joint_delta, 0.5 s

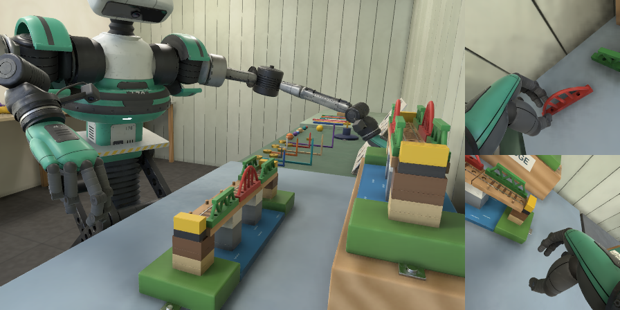R joints 80 87 -77 127 65 -54 36, 472 -287 124, 1 0 -100, 98 20 1, 50, tips 15 14 125, 24 80 125, 6 79 125, -10 40 66, -22 39 60. L joints 78 70 -83 65 75 -40 22, 597 561 30, 1 0 -100, -95 -33 -1, 18, tips 15 -31 123, 24 -65 125, 6 -64 125, -10 -40 65, -21 -39 59. Torso joints 216. Base. Camera 972 -464 331, -69 68 -23, 70 72 2

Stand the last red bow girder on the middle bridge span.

R500500500500500500500499t500500500i500499500m500500500r500500500l500500500 L485490499487500519501492t500497501i500507501m500507500r500500501l500500501 B500500500
